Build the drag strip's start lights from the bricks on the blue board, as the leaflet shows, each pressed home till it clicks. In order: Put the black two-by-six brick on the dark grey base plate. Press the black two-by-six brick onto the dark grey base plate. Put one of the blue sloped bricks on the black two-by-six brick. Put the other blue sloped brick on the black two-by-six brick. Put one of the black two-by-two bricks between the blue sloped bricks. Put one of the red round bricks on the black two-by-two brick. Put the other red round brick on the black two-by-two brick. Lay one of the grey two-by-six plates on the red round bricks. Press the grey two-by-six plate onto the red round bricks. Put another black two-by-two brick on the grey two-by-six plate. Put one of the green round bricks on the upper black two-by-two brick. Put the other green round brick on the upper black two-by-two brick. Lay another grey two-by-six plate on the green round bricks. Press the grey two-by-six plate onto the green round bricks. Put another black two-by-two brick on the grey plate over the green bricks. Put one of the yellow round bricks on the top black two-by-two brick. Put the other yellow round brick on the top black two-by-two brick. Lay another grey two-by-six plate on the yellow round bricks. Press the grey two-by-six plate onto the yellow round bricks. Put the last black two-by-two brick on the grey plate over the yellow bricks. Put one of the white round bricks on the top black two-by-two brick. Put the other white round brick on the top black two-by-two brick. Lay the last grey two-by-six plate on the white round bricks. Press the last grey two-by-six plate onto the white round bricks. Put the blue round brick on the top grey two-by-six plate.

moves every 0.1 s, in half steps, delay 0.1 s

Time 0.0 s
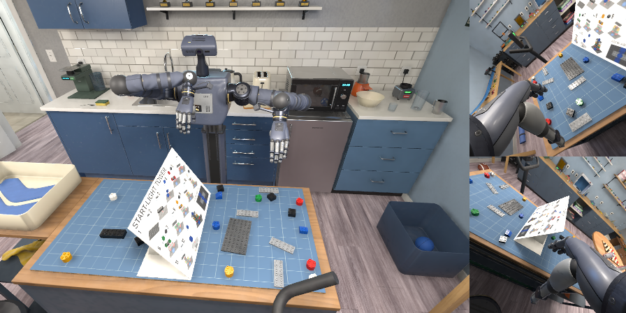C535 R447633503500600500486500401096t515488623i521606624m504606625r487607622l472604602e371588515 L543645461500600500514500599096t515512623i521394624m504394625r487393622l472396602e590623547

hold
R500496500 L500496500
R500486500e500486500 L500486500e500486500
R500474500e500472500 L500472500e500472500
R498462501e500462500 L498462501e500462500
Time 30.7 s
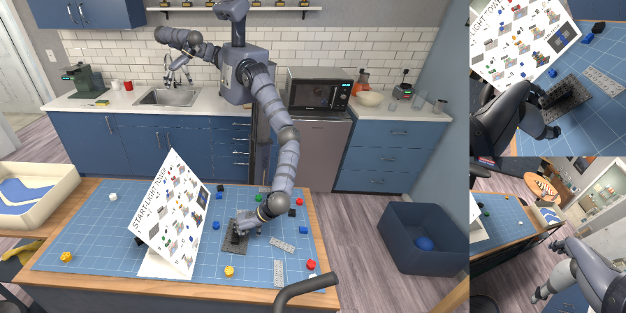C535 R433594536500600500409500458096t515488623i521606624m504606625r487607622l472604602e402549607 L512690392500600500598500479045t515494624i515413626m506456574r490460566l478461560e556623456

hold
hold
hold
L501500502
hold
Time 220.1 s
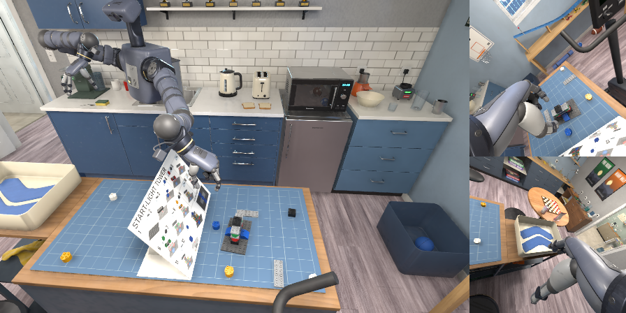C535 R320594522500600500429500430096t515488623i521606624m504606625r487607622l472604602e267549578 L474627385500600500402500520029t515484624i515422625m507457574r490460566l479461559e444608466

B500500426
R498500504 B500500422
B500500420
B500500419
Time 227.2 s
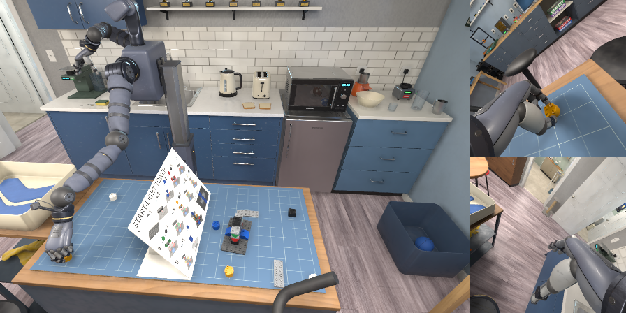C535 R290595590500600500400500506096t515488623i521606624m504606625r487607622l472604602e297550668 L344698373500600500499500600013t515473624i515434625m507457565r491459558l479460552e369637473

R413526485497526503500
R389536490499532506500
R375544498503536510500e486520470 Lm500499499r500499499l500499499
R371550512505538516500e488520469
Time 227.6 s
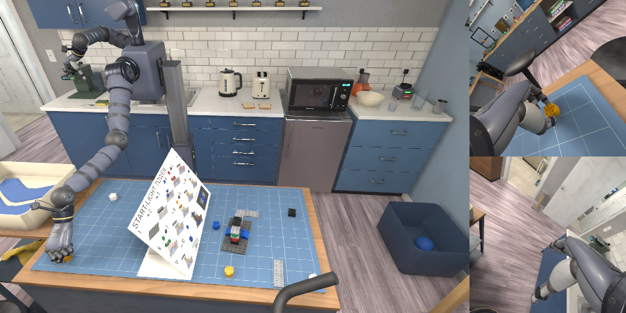C535 R270601588497600500404497526096t515488623i521606624m504606625r487607622l472604602e294554664 L344698373500600500499500600014t515473624i515434625m507456563r490459557l478459552e369637473

R375550524508534519500e487524472
R390544532509530518500e489524473
R411534533508524517500e491522479
R437524527508518514500e495514484
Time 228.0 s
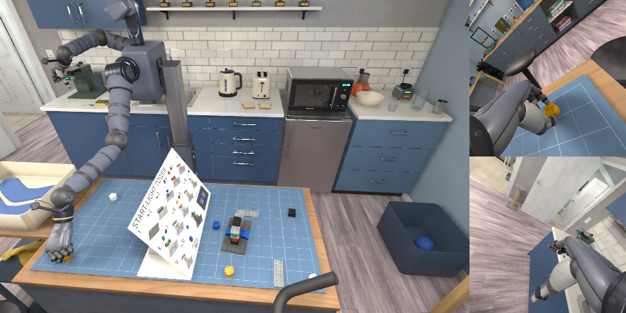C535 R244611594486599508414484548096t515488623i521606624m504606625r487607622l472604602e291559657 L344698373500600500499500600014t515473624i515434625m507455563r490458556l478458551e370637473

R467512516505510509500
R489504506
hold
hold
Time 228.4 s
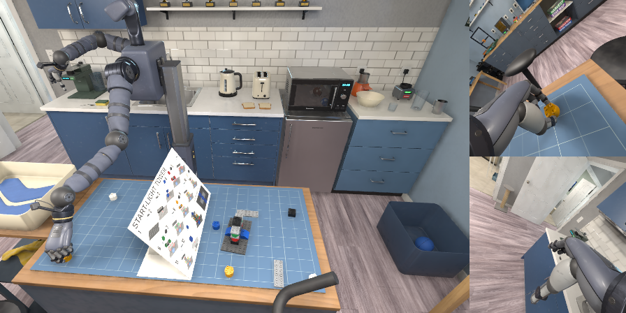C535 R238613597482598512418479553096t515488623i521606624m504606625r487607622l472604602e290561655 L344698373500600500499500600014t515473624i515434625m507455563r490458556l478458551e369637473

hold
L498486501
L498468501
L501440502
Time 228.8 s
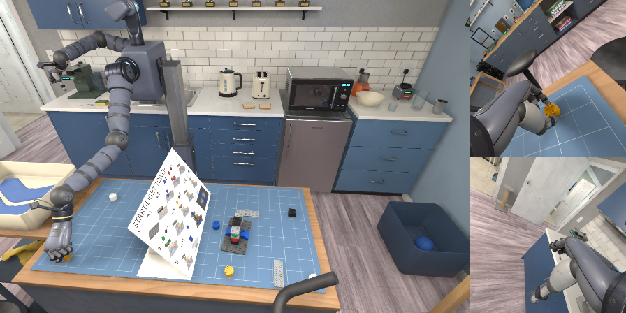C535 R238613597482598512418479553096t515488623i521606624m504606625r487607622l472604602e290561655 L344696373500600500499500600014t515473624i515434625m507455563r490458556l478458551e370637473

L500414503500504500500
L493390508499508498500
L487378516500514497500
L477376526501522494500e531480488
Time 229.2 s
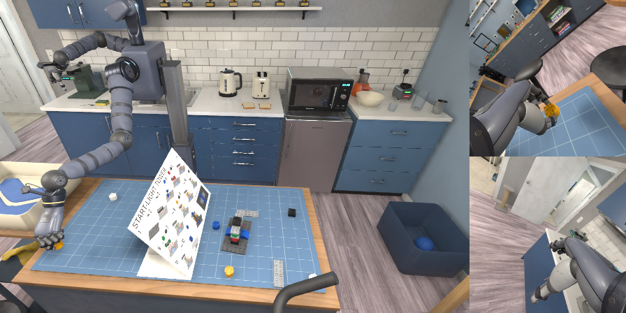C535 R238613597482598512418478553096t515488623i521606624m504606625r487607622l472604602e290561655 L343676375501600499503501600014t515473624i515434625m507455563r490458556l478458551e375636473

L469380535498532491500
L458390550497544487500
L446402564496556485500
L436416577492568483500
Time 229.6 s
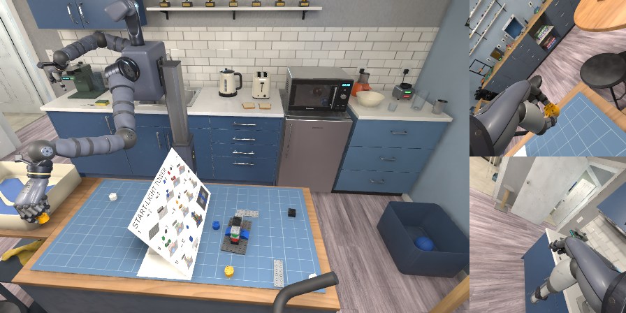C535 R238613597482598512418478553096t515488623i521606624m504606625r487607622l472604602e290561655 L336652383508600496530502595014t515473624i515434625m507455563r490458556l478458551e381633471

L431426586489574483500
L428430589486576486500
L428432589486576489500
L431432589485576491500
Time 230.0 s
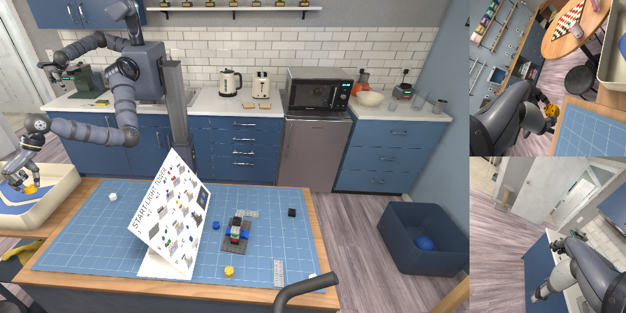C535 R238613597482598512418478553096t515488623i521606624m504606625r487607622l472604602e290561655 L322635401513597479575504566014t515473624i515434625m507455563r490458556l478458551e385630471

L432432588482576494500e504476486
L432432588479578496500
L432432588480576498500
L434430587481576502500
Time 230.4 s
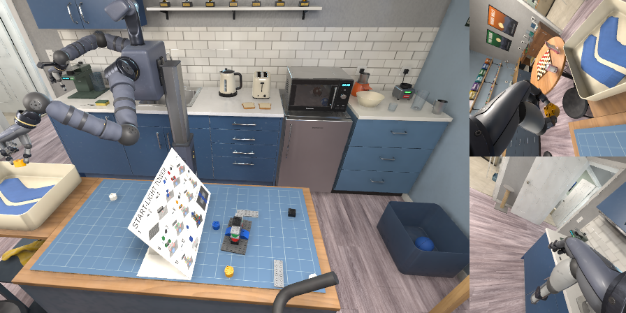C535 R238613597482598512418478553096t515488623i521606624m504606625r487607622l472604602e290561655 L307621420501592461599505515014t515473624i515434625m507455563r490458556l478458551e386626468

L434430584482576507500
L434430584482576509500
L434432584483576511500
L434432581484576513500
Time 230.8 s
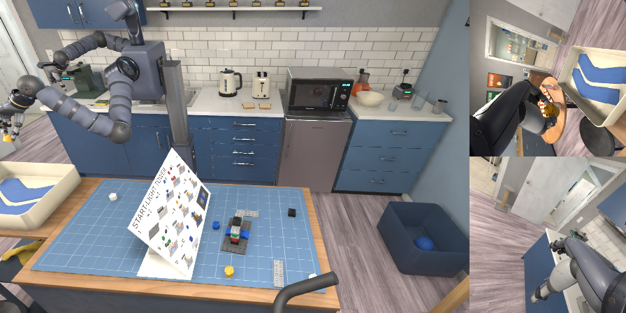C535 R238613597482598512418478553096t515488623i521606624m504606625r487607622l472604602e290561655 L292606438473585455591507459014t515473624i515434625m507455563r490458556l478458551e381620463

L438434576487572516500
L448444563491558515500
L462458546494544512500
L480476524498524507500
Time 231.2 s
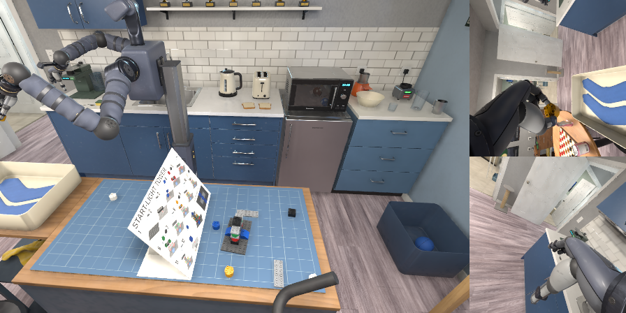C535 R238613597482598512418478553096t515488623i521606624m504606625r487607622l472604602e290561655 L279593454447578467561508421014t515473624i515434625m507455563r490458556l478458551e372613458

L492492506500508503500
hold
hold
hold
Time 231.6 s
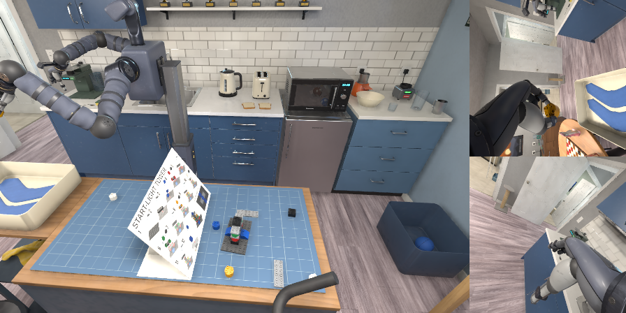C535 R238613597482598512418478553096t515488623i521606624m504606625r487607622l472604602e290561655 L278591456443576470555509417014t515473624i515434625m507455563r490458556l478458551e370610457

B495500497
B486500492
B476500485
B467501479
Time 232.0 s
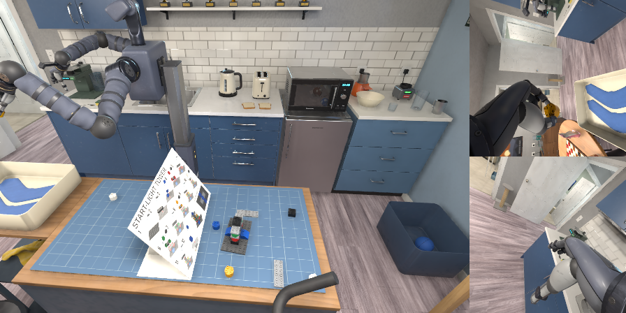C535 R240614599483598512419479554096t515488623i521606624m504606625r487607622l472604602e294561655 L278592457443577471554509416014t515473624i515434625m507455563r490458556l478458551e371610457

R513494503 L513494503 B459501473
B451501470
R504498502 B445502466
R503498500 B439502461
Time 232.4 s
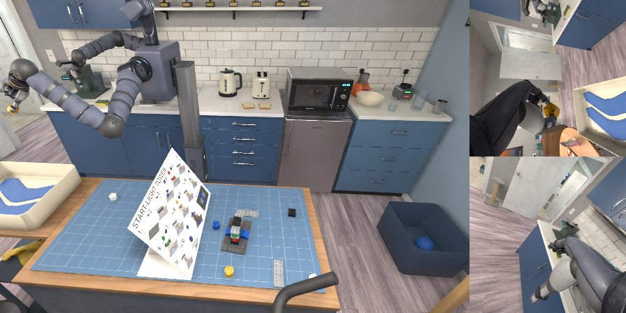C535 R261613609483598513423479561096t515488623i521606624m504606625r487607622l472604602e316561661 L287591465440576476547509412014t515473624i515434625m507455563r490458556l478458551e378610457

B435503460
B433503460
L506498501 B432503459
B432503460
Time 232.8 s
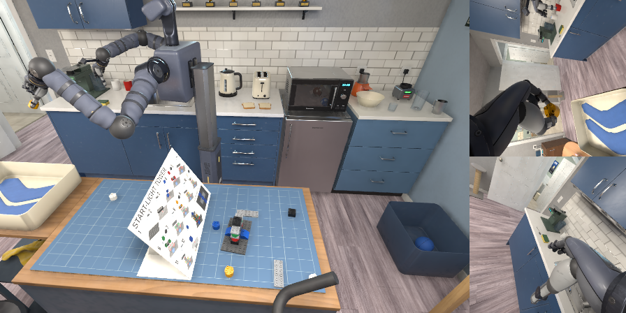C535 R294613622485598515432479570096t515488623i521606624m504606625r487607622l472604602e353561666 L301591475438576483536509407014t515473624i515434625m507455563r490458556l478458551e389610456

B433503459
B436502461
B441502465
B447502467
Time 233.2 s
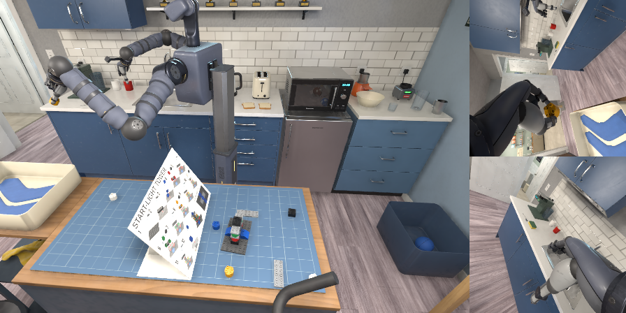C535 R327613629487598517440478577096t515488623i521606624m504606625r487607622l472604602e391561666 L317591483436576491524509403014t515473624i515434625m507455563r490458556l478458551e402610453

B454502471
B461501477
L493502501 B470501483
R493502498 L496502498 B479501488
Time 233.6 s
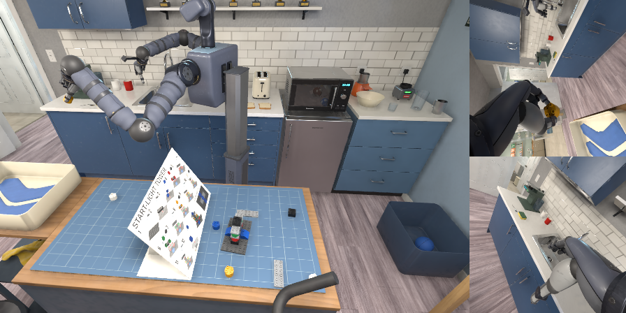C535 R350613632488598518447478582096t515488623i521606624m504606625r487607622l472604602e419561663 L327591487435576496516509402014t515473624i515434625m507455563r490458556l478458551e410610450

B489500494
L494502502 B497500501
B501500507
B501500515
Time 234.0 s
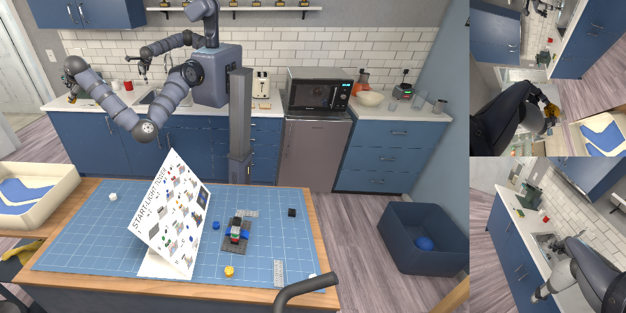C535 R354613631488598518448478583096t515488623i521606624m504606625r487607622l472604602e426561661 L330591486435576497515509402014t515473624i515434625m507455563r490458556l478458551e413611448

B500500524
R505498496 L506498495 B500500534
B500500542
L503500495 B500500550
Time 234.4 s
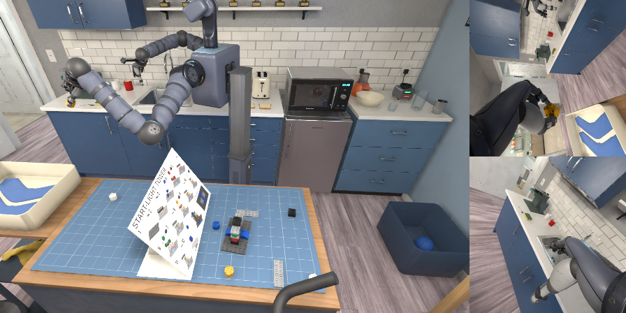C535 R348613620487598517441479578096t515488623i521606624m504606625r487607622l472604602e419561657 L337591474436576491523509403014t515473624i515434625m507455563r490458556l478458551e421611444

R497500497 B500500557
B500500563
L500500500 B500500568
B500500573
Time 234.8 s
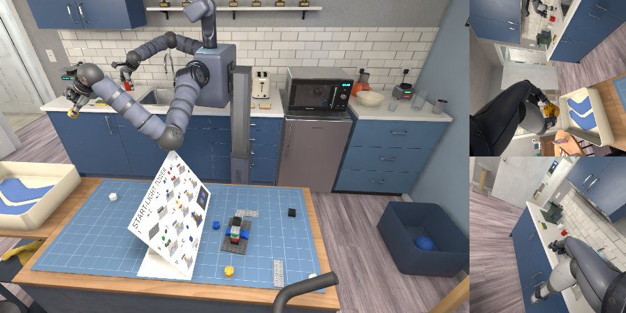C535 R339613595484598514428479566096t515488623i521606624m504606625r487607622l472604602e404561645 L354591449439577480540509409014t515473624i515434625m507455563r490458556l478458551e442611435

L506498498 B500500577
B499501579
B499501581
B500501582
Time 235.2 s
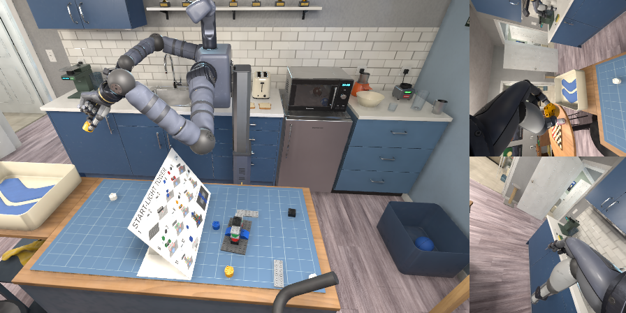C535 R336613560481598511415479548096t515488623i521606624m504606625r487607622l472604602e387561624 L384591422445576467560509421014t515473624i515434625m507455563r490458556l478458551e472611429

B500501583
R500500500 L500500500 B500501581
B500501579
B500501575
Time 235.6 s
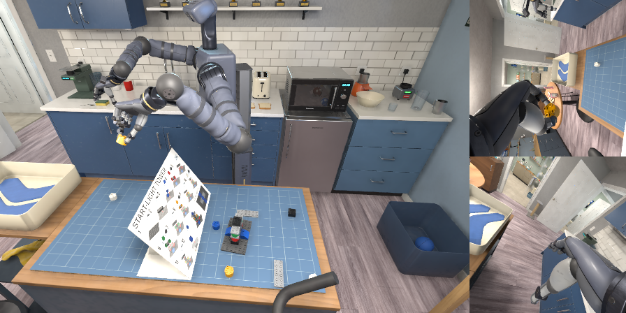C535 R340613524479598506406479526096t515488623i521606624m504606625r487607622l472604602e374561599 L421591402455576454578509438014t515473624i515434625m507455563r490458556l478458551e504611430

B499501571
B499501566
L498498504 B500501561
B500501554
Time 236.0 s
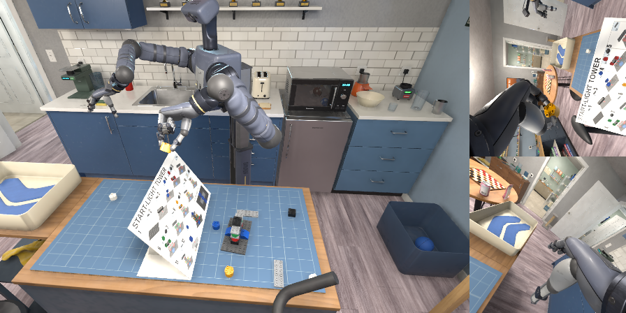C535 R351613495479598501402478505096t515488623i521606624m504606625r487607622l472604602e369561574 L456591393465576446589509455014t515473624i515434625m507455563r490458556l478458551e532611438

R497500503 B499501547
B499501539
B500501531
L497498503 B500501522
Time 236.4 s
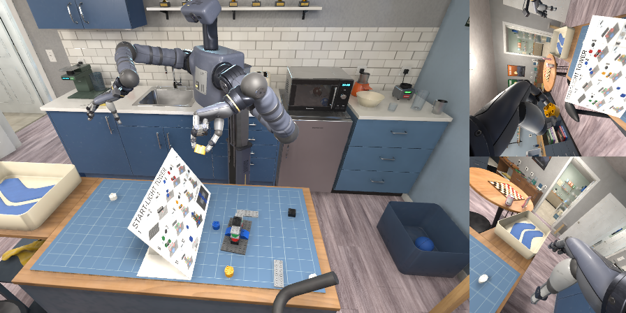C535 R361613478479598498403478492096t515488623i521606624m504606625r487607622l472604602e368561558 L479591391473576442594509468014t515473624i515434625m507455563r490458556l478458551e550611447

R498500504 B500501513
L496500501
R497500503 L496500501
hold
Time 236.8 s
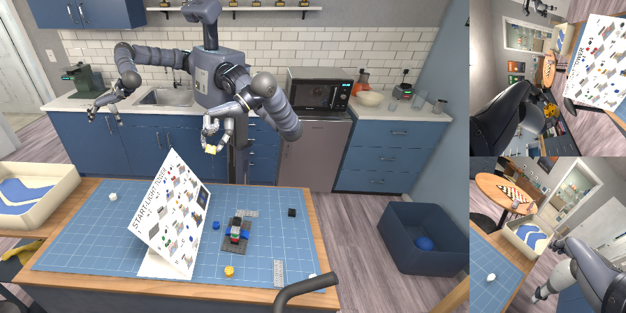C535 R364613474479598498403478489096t515488623i521606624m504606625r487607622l472604602e368561552 L484591390475576441595509471014t515473624i515434625m507455563r490458556l478458551e555611450

hold
hold
hold
Lt503462483r500499500
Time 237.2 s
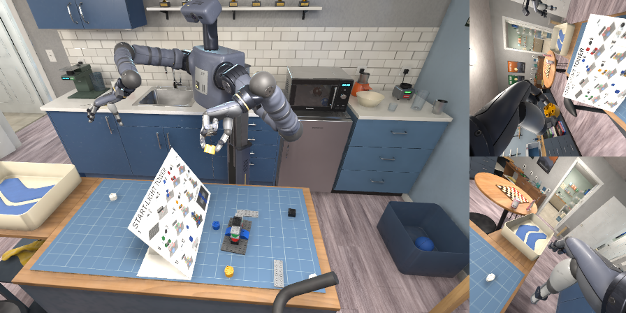C535 R364613474479598497403478489096t515488623i521606624m504606625r487607622l472604602e368561553 L484591391475576441595509471014t515473624i515434625m507455563r490458556l478458551e555611450

hold
hold
L506528501507500497500 B500500500
L513560500515500493500
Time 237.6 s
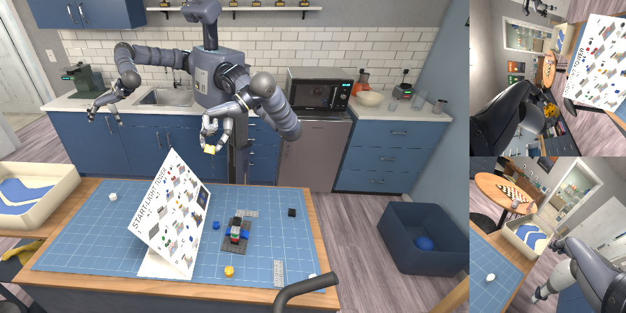C535 R364613474479598497403479489096t515488623i521606624m504606625r487607622l472604602e368561553 L484592391475577441595509471014t514473624i515434625m507455563r490457556l478458551e555611450

L520590496521500491500
L523610494527498489500
L525618496530498489500e512518524
L525618496528500487500
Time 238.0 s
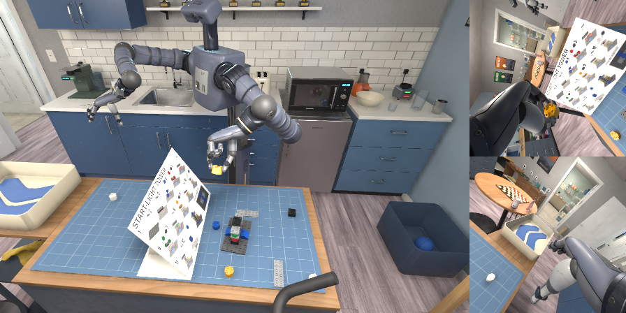C535 R364613474479598497403479489096t515488623i521606624m504606625r487607622l472604602e368561553 L488613390481587455596507473014t514473624i515434625m507455563r490457556l478458551e556616454

L526618497528498487500
L523618497530498489500
L525620496530498489500
L525620496530498489500
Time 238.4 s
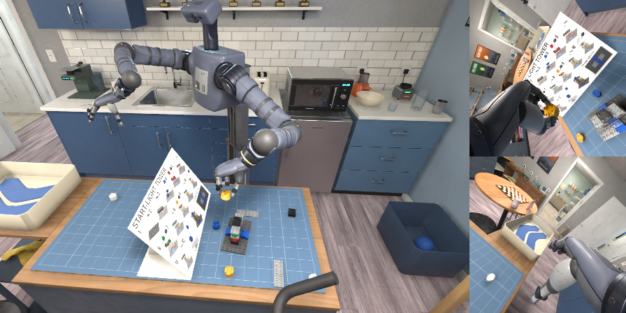C535 R364613475479598497403478489096t515488623i521606624m504606625r487607622l472604602e368561553 L494639390490596476597504475014t514473624i515434625m507455563r490457556l478458551e557618457

L525618496528498487500e492494486
L522612495527498489500
L516592497519498492500
L510566500512498496500
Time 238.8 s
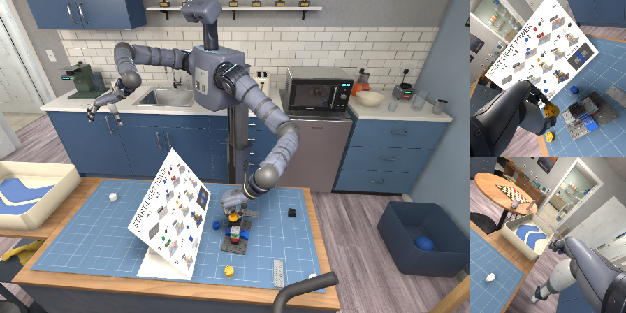C535 R364613474479598497403478489096t515488623i521606624m504606625r487607622l472604602e368561553 L500665390498600497597501477014t514473624i515434625m507455563r490457556l478458551e555618454

L506534501
L501510502
hold
hold
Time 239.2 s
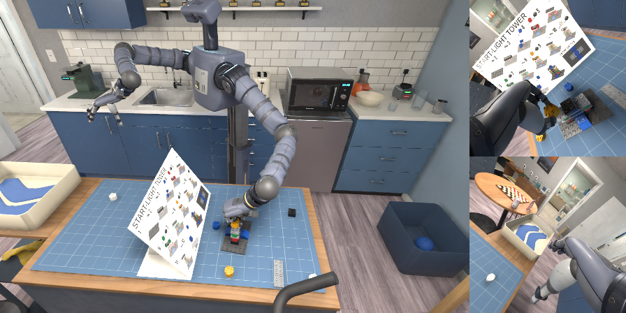C535 R364613474479598497403478489096t515488623i521606624m504606625r487607622l472604602e368561553 L501671390500600500597500478014t514473624i515434625m507455563r490457556l478458551e552620453

hold
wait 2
L500508500500498500500
L502518499500496500500
L500526500500496500500t506462483i507536483
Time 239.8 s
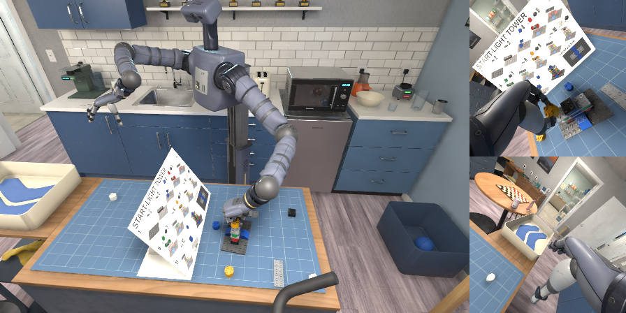C535 R364613474479598497403479489096t515488623i521606624m504606625r487607622l472604602e368561553 L501672390500600500598500478014t514473624i515434625m507455563r490457556l478458551e552620453

L500528500
L500520503
L501510504
L501506504
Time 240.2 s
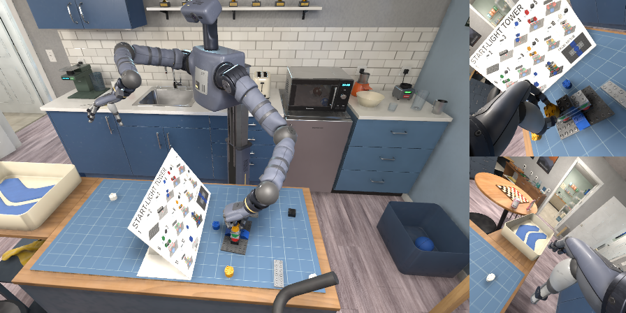C535 R364613474479598497403478489096t515488623i521606624m504606625r487607622l472604602e368561553 L501677390500600500598500480014t515473624i515434625m507455563r490457556l478458551e551622454

L500506503
hold
hold
hold
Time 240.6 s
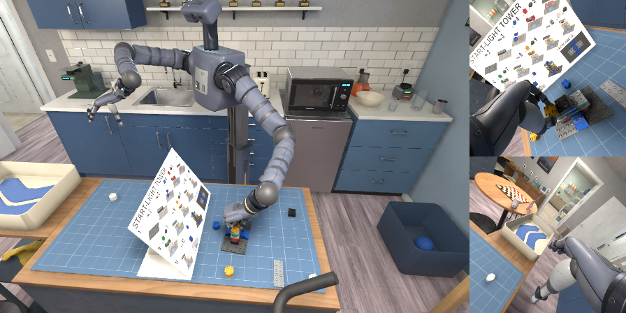C535 R364613475479598497403478489096t515488623i521606624m504606625r487607622l472604602e368561553 L501678390500600500598500480014t515473624i515434625m507455563r490457556l478458551e551623455

hold
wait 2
L500508500
L500516500
L502522499
